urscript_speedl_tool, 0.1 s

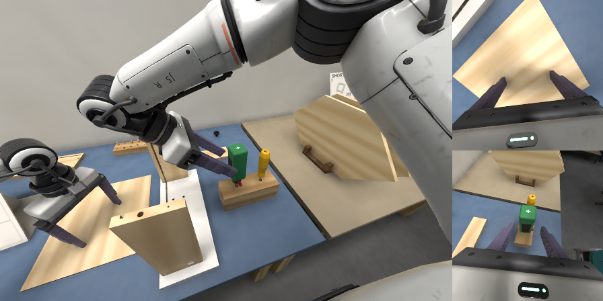R -3 272 286, 66 71 25, 36 -1 -93, 72. L -382 453 217, -1 100 0, -22 0 -98, 120. Base. Camera 469, 0 64 77, 100 0 0

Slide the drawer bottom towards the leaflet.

speedl(in_tool([0.000, 0.000, 0.000, 0.00, 0.00, 0.00]), a=5) # right
rq_move(112) # right
speedl(in_tool([0.058, 0.128, 0.000, 0.00, 0.00, 0.00]), a=5) # left
rq_move(15) # left
set_base([0.000, 0.000, 0.00])
